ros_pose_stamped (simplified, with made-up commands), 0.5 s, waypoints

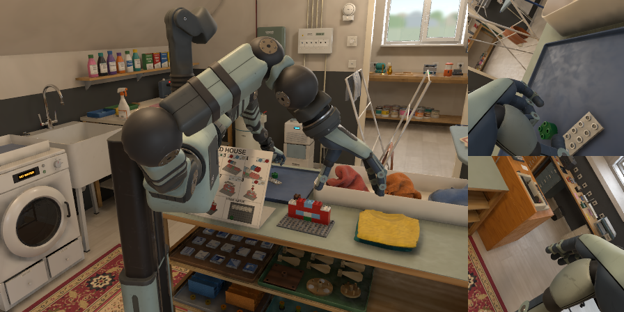R 435 -355 442, 0 0 -100, 100 0 0, 81, tips 13 -10 103, 18 89 104, 3 90 105, -11 90 102. L 305 710 86, -2 -1 -100, -74 -68 2, 29, tips 13 -11 90, 13 -68 92, 5 -37 62, -8 -34 55. Base. Camera 311 -975 701, -12 94 -31, 99 12 -2
right_pose: {position: {x: 0.4348, y: -0.3548, z: 0.4421}, orientation: {x: -0.707, y: -0.707, z: 0.001, w: 0.000}}
right_gripper: {position: 0.0806}
right_thumb: {thumb_x: 0.0126, thumb_y: -0.0104, thumb_z: 0.1033}
right_index: {index_x: 0.0177, index_y: 0.0890, index_z: 0.1043}
right_middle: {middle_x: 0.0033, middle_y: 0.0896, middle_z: 0.1053}
right_ring: {ring_x: -0.0105, ring_y: 0.0899, ring_z: 0.1022}
left_pose: {position: {x: 0.3053, y: 0.7102, z: 0.0865}, orientation: {x: 0.916, y: -0.402, z: -0.006, w: 0.007}}
left_gripper: {position: 0.0286}
left_thumb: {thumb_x: 0.0128, thumb_y: -0.0111, thumb_z: 0.0904}
left_index: {index_x: 0.0129, index_y: -0.0678, index_z: 0.0915}
left_middle: {middle_x: 0.0052, middle_y: -0.0367, middle_z: 0.0620}
left_ring: {ring_x: -0.0081, ring_y: -0.0341, ring_z: 0.0552}
base: {forward: 0.0000, left: 0.0000, turn_left: 0.000}

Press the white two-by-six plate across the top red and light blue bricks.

right_pose: {position: {x: 0.4352, y: -0.3548, z: 0.4418}, orientation: {x: -0.707, y: -0.707, z: 0.001, w: 0.001}}
left_pose: {position: {x: 0.2917, y: 0.7300, z: 0.0390}, orientation: {x: 0.905, y: -0.425, z: -0.006, w: 0.006}}
left_thumb: {thumb_x: 0.0127, thumb_y: -0.0108, thumb_z: 0.0903}
left_index: {index_x: 0.0124, index_y: -0.0682, index_z: 0.0916}
left_middle: {middle_x: 0.0052, middle_y: -0.0367, middle_z: 0.0622}
left_ring: {ring_x: -0.0081, ring_y: -0.0341, ring_z: 0.0548}
base: {forward: -0.0002, left: 0.0000, turn_left: 0.000}
